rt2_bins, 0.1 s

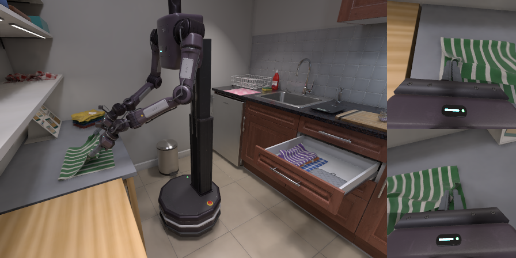R 576 -177 880, 77 -8 -63, -13 -99 -3, 9. L 611 102 873, 76 -12 -63, -13 -99 3, 2. Base. Camera 562 1094 1356, -45 -80 -39, -87 49 -2

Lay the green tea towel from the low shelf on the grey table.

0 119 129 121 129 131 128 245 120 129 122 128 131 127 251 128 128 128
